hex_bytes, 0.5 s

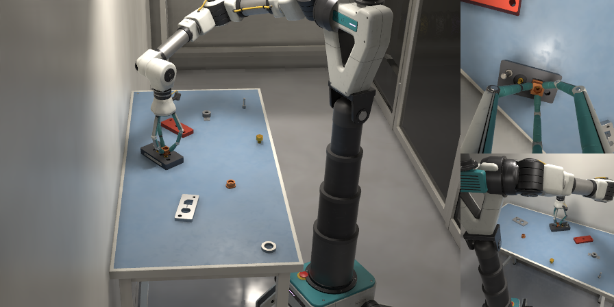R -212 1213 2027, 0 100 0, 46 0 -89, 22, tips 0 -17 199, 16 9 199, -14 8 199. Base. Camera 2113, 1 52 85, 100 -1 0

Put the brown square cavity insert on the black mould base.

8047F9882800800800F608067F37FF8008008007F480180C800800800
